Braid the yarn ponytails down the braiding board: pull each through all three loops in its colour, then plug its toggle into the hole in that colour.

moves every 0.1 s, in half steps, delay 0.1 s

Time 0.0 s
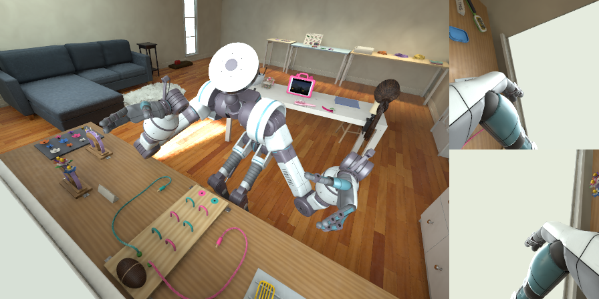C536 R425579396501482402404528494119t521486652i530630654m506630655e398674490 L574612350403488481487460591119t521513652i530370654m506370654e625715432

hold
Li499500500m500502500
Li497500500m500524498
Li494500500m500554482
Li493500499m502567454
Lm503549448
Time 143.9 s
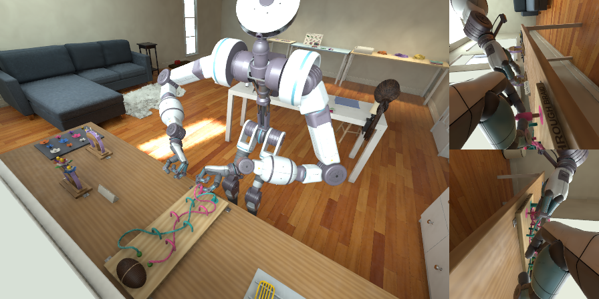C536 R439687445452556432582500442018t524531633i525585635m509554593e412612597 L480688423444546431582517445003t523460634i527430635m509445579e644668445

L500506500
L502506500
L500506502
hold
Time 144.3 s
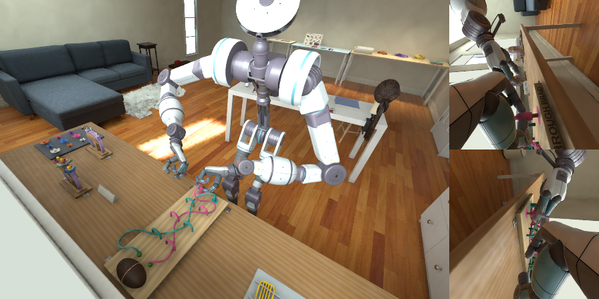C536 R439687445452556432582500442018t524531633i525585635m509554593e412612597 L480689423444546431582517445003t523460633i527430635m509445579e644669445

hold
hold
L500504500
L502508500
L502510500t503486494i502512494
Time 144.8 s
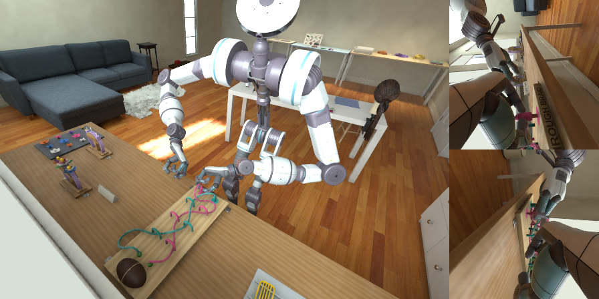C536 R439687445452556432582500442018t524531633i525585635m509554593e412612597 L480690423444546431581517445002t522460633i527430635m509445579e644669446

L500512498t504484492i503514492
L500510498t504482491i503516491
Lt505479489i504518489
Lt506478488i503520488
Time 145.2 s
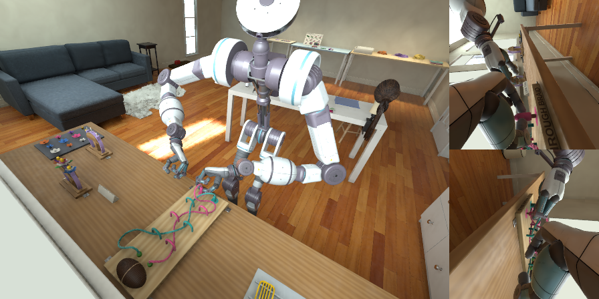C536 R439687445452556432582500442018t524531633i525585635m509554593e413612597 L480691423443545431581518445002t521459633i529430635m509445579e644669446

Lt506476487i502522486
Lt507476487
hold
L500504500t507476487
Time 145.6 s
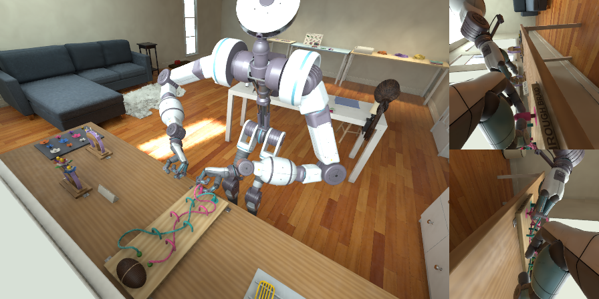C536 R439687445452556432582500442018t524531633i525585635m509554593e412612597 L480691423443546431581518445001t520459633i528430635m509445579e645669446

L502500500
L502498500
L502496500
L504494502t507476487
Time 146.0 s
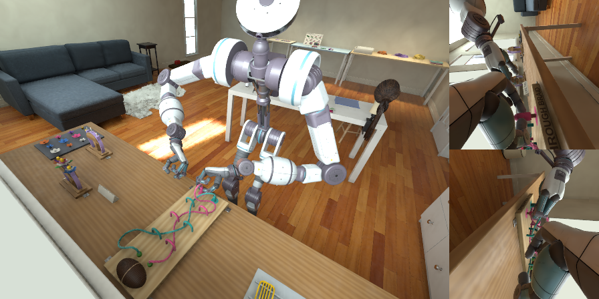C536 R439687445452556432581500442018t524531633i525585635m509554593e412612597 L480690424444546431581517445001t521459633i528430635m509445579e645669446

L504492502t507480489i503518489m500499499
Lt506484492i502515492m500499498
L500498500t505488494i501511494
L500500500t504488495i501510495
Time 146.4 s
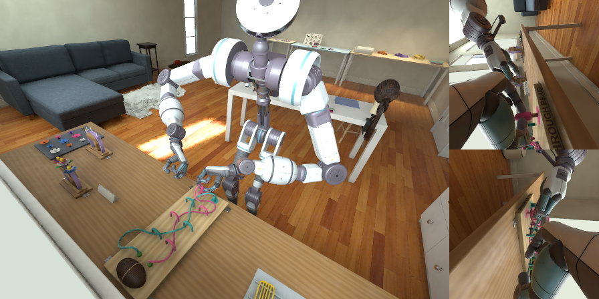C536 R439687445452556432582500442018t524531633i525585635m509554593e412612597 L481689424444546431582517445002t522459633i528430635m509444578e645668446

L502500500
Lm500500501
L498500502
hold
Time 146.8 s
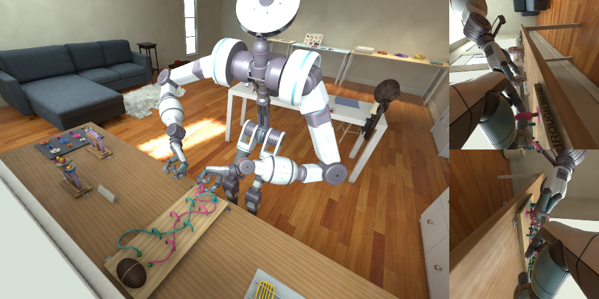C536 R439687445452556432582500442018t524531633i525585635m509554593e412612597 L481689424444546431582517445003t523459633i527430636m509444577e646668446

L500500500
hold
hold
L500496498
